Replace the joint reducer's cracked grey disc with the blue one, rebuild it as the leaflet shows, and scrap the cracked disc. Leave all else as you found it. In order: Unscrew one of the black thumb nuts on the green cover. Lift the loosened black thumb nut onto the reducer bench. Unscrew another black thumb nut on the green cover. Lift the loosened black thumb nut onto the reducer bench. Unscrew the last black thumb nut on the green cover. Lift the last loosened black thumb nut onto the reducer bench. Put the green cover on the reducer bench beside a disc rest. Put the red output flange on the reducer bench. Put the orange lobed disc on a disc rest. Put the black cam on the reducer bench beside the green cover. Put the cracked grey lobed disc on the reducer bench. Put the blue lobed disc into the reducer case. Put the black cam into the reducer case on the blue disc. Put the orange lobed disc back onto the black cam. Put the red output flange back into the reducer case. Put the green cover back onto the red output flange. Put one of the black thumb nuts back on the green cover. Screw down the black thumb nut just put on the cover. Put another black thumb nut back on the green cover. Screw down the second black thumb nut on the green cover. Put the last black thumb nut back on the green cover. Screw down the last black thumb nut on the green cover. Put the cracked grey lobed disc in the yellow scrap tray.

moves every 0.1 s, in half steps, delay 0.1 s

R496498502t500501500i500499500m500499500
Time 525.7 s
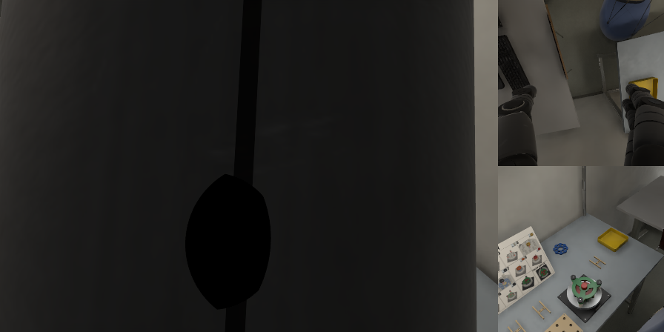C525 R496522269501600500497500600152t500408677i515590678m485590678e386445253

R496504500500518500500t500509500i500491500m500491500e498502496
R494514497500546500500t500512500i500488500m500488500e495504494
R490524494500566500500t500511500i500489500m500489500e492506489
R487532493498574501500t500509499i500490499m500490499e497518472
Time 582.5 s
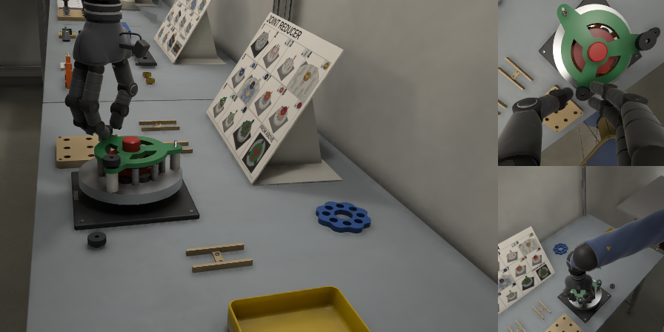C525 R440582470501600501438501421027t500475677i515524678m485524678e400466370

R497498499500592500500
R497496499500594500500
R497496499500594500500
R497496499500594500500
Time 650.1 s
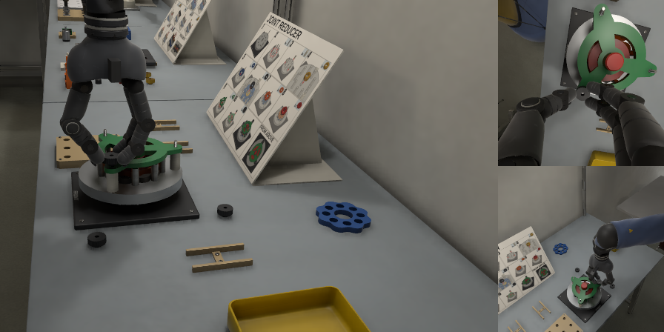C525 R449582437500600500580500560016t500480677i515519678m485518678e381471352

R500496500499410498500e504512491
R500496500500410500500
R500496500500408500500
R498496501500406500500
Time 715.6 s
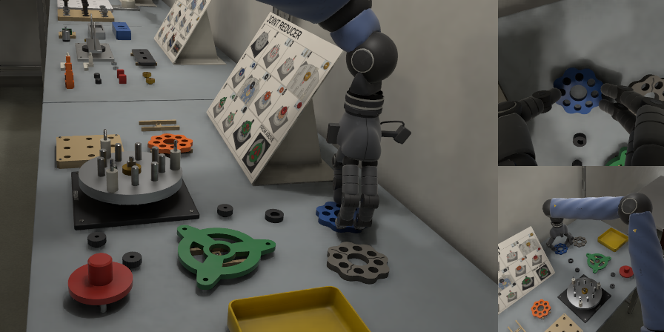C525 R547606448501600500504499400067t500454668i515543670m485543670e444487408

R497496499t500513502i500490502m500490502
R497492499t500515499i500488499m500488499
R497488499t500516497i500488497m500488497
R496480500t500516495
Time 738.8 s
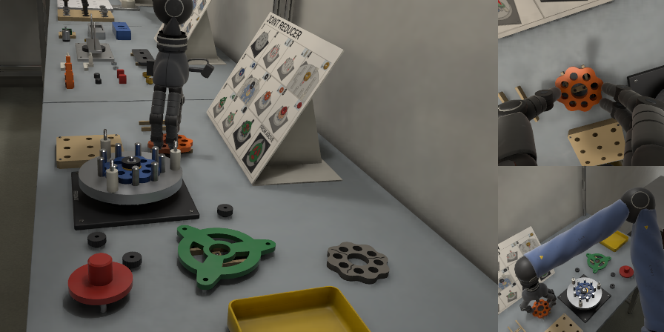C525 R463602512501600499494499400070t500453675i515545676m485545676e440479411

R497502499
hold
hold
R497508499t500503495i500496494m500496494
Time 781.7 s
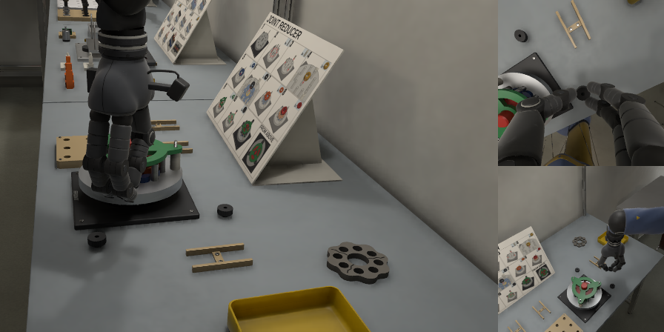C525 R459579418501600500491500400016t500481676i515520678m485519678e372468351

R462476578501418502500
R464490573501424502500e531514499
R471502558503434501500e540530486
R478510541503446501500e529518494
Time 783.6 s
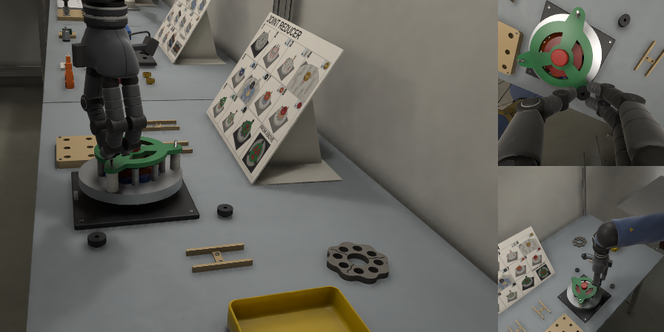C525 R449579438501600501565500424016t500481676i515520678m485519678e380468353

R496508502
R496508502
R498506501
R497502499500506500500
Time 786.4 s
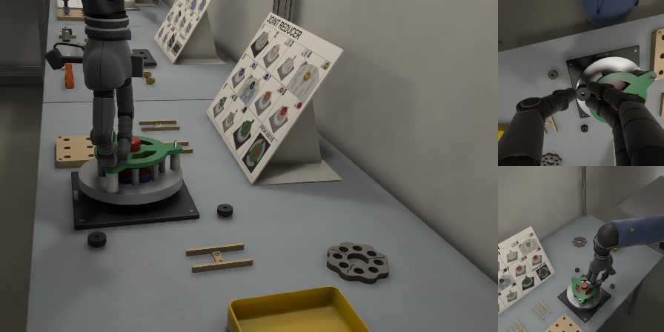C525 R450582437501600500513499599015t500481676i515519677m485519678e384474350

R496500502500594500500
R496498502500594500500e506514490
R496498502500594500500
R496498502500596500500
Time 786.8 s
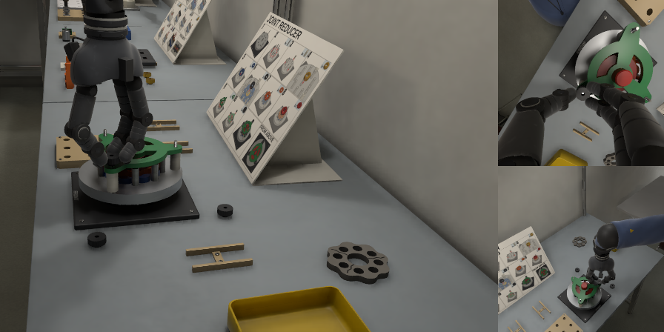C525 R449582437501600500575499567016t500481676i515519677m485519678e385476349

R496498502502596499500
R497498504502592499500t500508497i500495498m500494498e504512491
R498498501500562500500t500503499i500498499m500497499
R498498501t500499500i500501500m500501500e494488505
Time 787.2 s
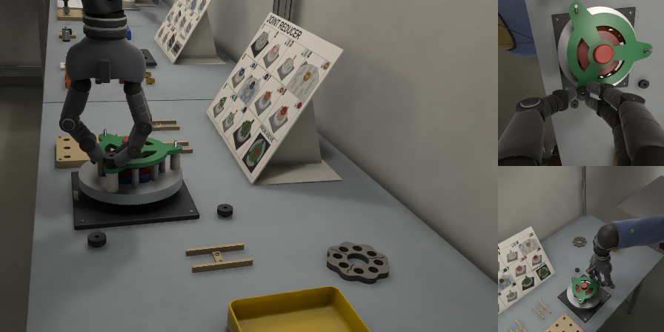C525 R449582438501600501600499504016t500481676i515519677m485519678e386477348

Rt500498500i500502500m500502500e489488506
Rt500497500i500503500m500503500
Rt500497500i500504500m500503500
Rm500503500
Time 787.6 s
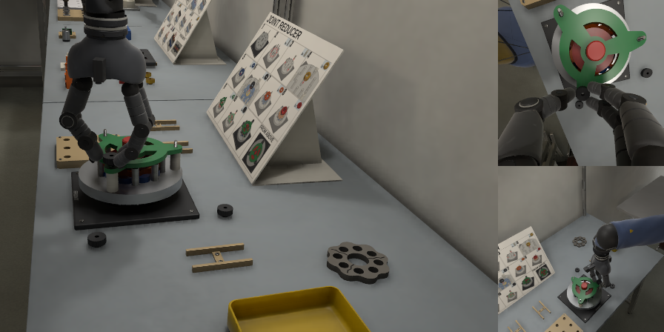C525 R449582438500600500600500500021t500478676i515521677m485521678e384475349

R498498501500496500500
R498498501500468500500t500499500
R497498499499430498500t500499500
R496498497499412498500t500499500m500501500
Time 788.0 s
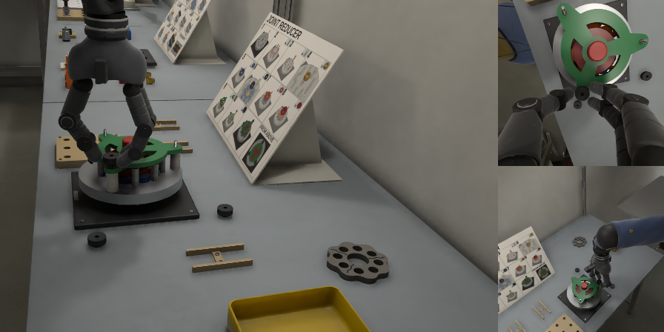C525 R449582438500600500598500518025t500476676i515524677m485523678e384474350

R497496499500408500500t500499500
R499496498500408500500e493490504
R500496500500408500500
R500496500500406500500
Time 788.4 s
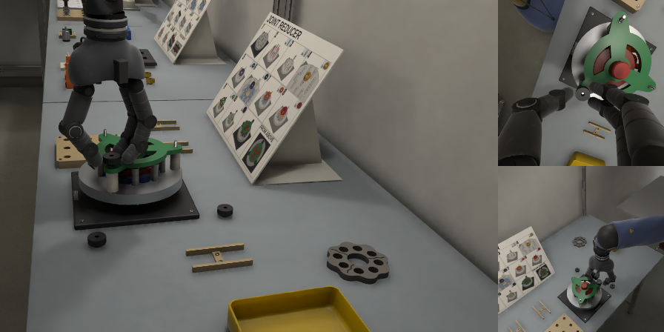C525 R449582437501600500563499577027t500475676i515524677m485524678e382472351

R500498500500406500500
R500498500500408500500e491492505
R500498500500408500500
R498496501500408500500
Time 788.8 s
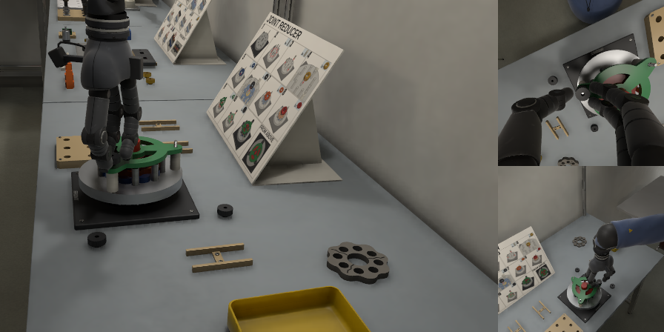C525 R450582437500600500497500600027t500475676i515524677m485524678e381469353

R498496501500408500500
R499496503502406499500e494490505
R499496503502406499500
R498496501499408498500
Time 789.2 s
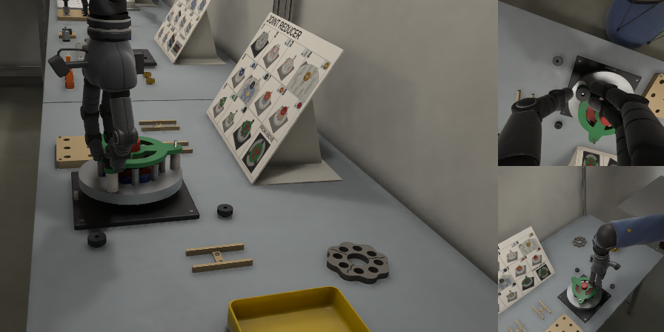C525 R450582437500600501432500573027t500475676i515524677m485524678e379466355

R499498503499406498500
R497498504500408500500
R496498502500408500500e493490508
R496496502502406499500
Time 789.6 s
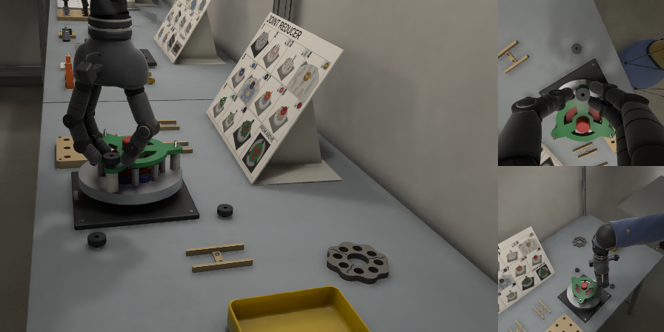C525 R450582438500600500401500511027t500475676i515524677m485524678e378463358

R497496504502406499500
R497496504500408500500e494488510
R496498502500408500500
R495496503499408498500
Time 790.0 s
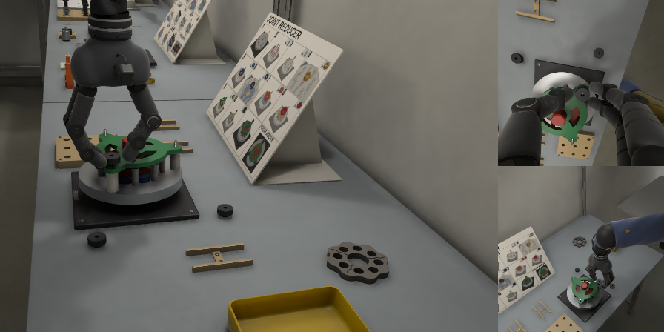C525 R450582438500600500418500443027t500475676i515524677m485524678e376460361

R495496503502408499500
R495498503500408500500e493488508
R496498500500408500500e508510489
R496496500500410500500e514526475
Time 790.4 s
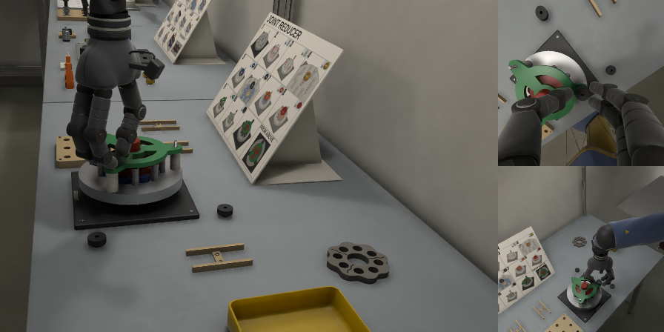C525 R450582438500600500475500403027t500475676i515524677m485524678e376459361

R497498499502410499500
R496498500500408500500
R494494501499406498500t500502500i500499500m500498500
R494496501500408500500t500505500i500496500m500496500
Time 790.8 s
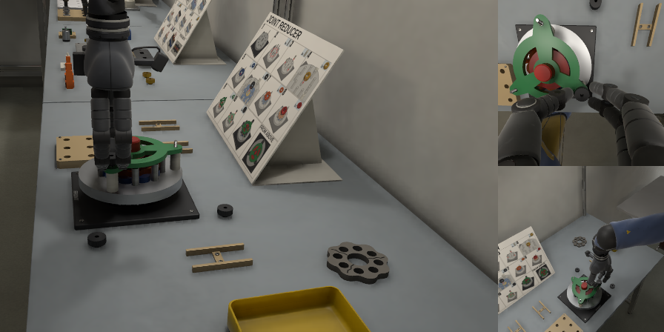C525 R449582438501600500544500410027t500475676i515524677m485524678e375460361

R495498498500408500500m500496500
R497498499500430500500t500505500m500496500
R497496499500468500500t500505500i500496500m500496500e506510490
R498496501500510500500t500499500i500501500m500496500e522534468
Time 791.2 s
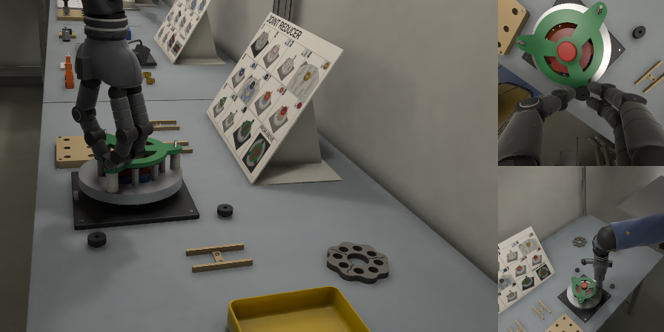C525 R449582438500600500586500449019t500479677i515521678m485520678e374459361

R498496501500548500500t500503498i500498499m500498499e526538468
R500498500500570500500t500507497i500496498m500496498
R499496503500582500500t500511496i500493498m500494497
R500496504499590498500m500495498
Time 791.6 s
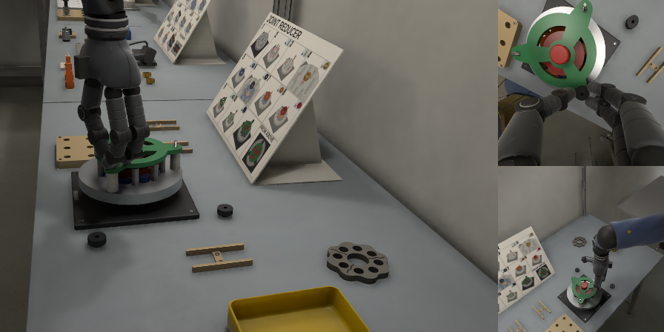C525 R449582438500600501560500420017t500479676i515520677m485518677e378465356

R501496502499592498500
R503496501500592500500
R503496501500594500500
R502496499500594500500
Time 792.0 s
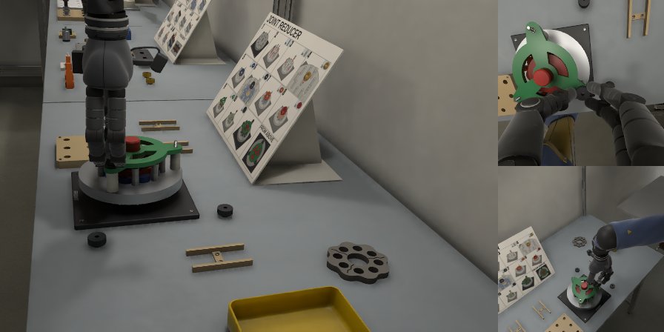C525 R450582438501600501495501400016t500481676i515519677m485518677e381468355

R502496499500594500500
R501496497500594500500e508510494
R501496497500594500500
R501496497499594498500
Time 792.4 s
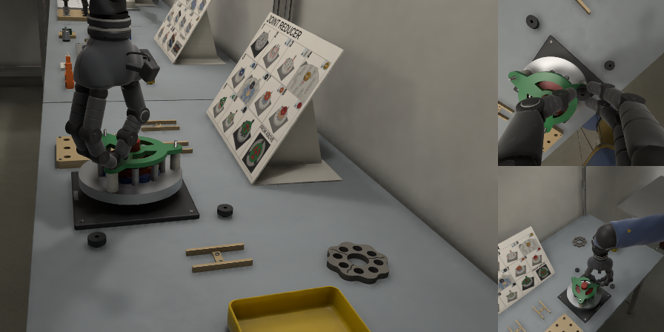C525 R450582438500600501430501428016t500481676i515519677m485518677e382470353

R500496496497594499500
R498496496498592501500e500502500
R498496496500592500500e494496501
R498496496500592500500
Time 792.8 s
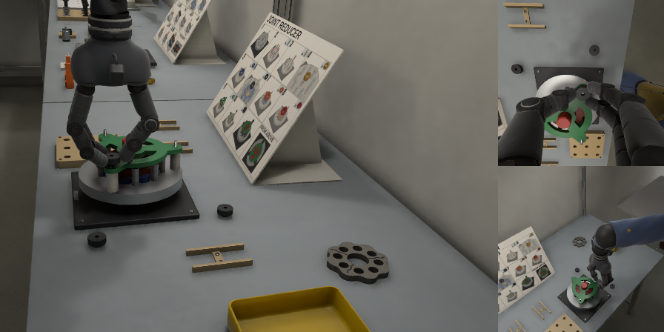C525 R450582438500600501400500491016t500481676i515520677m485518677e382470353

R497496495500592500500
R495496496500594500500
R494496497500594500500
R495496498498592501500
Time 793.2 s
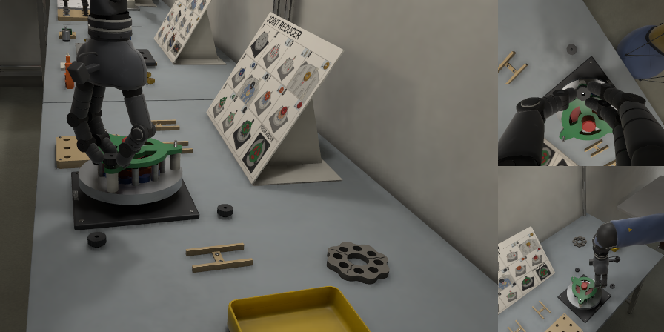C525 R451582437501600501419500558016t500481676i515520678m485518677e384474350

R495496498498592501500e505508497
R495496498500596500500
R493496499500594500500
R493496499498592501500
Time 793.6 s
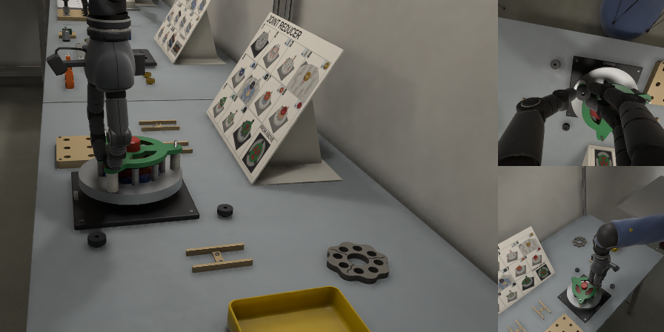C525 R450582437501600501477499597016t500481676i515520678m485518677e384476349

R494496501498592501500
R494496501500594500500
R494496501500594500500
R495496503500592500500e498496501
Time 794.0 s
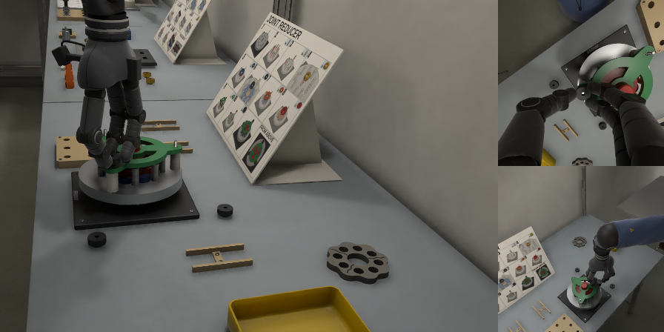C525 R449582437501600501546499589016t500481676i515520678m485518677e386479347

R496496505500590500500e494488505
R496496505500590500500
R497496504500592500500
R497496504500592500500t500508497i500493498
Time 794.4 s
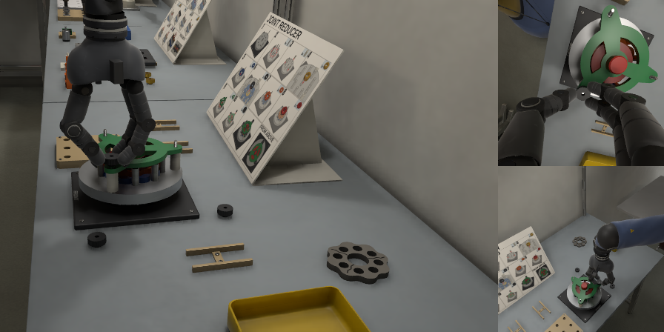C525 R449582437500600500593499538016t500481676i515520678m485518677e386477348

R497496504500566500500t500504499i500497499m500498500e501504497
R499496503500530500500t500499500i500501500m500501500e489488506
Rt500499500i500502500m500502500
Rt500498500i500503500m500503500
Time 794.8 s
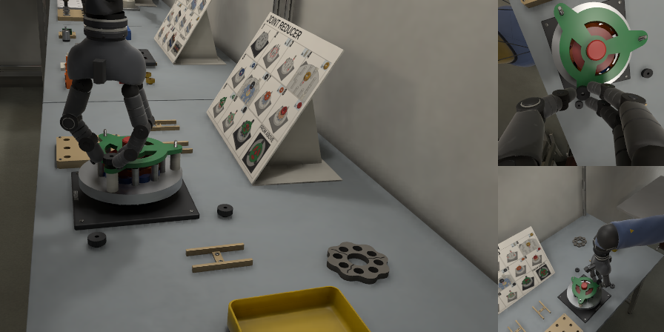C525 R449582437500600500600500499018t500479677i515521678m485519678e385476349

Rt500498500i500504500m500503500
Ri500502500m500503500
Rt500498499m500501500
R498496501500474500500t500499499i500499500
